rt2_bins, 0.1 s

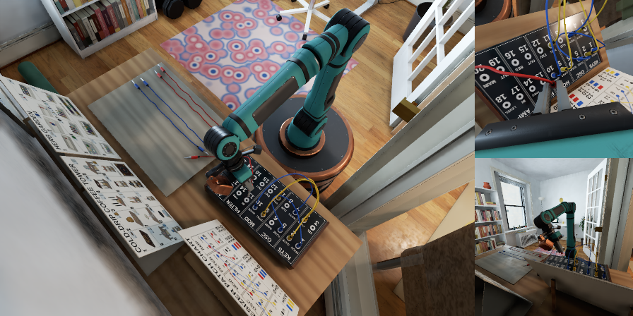R 664 9 184, -6 49 -87, 33 83 45, 12. Base. Camera 1005 149 1113, -39 -23 -89, -60 79 6

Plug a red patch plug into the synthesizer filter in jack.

0 130 128 121 115 153 121 255 128 128 128
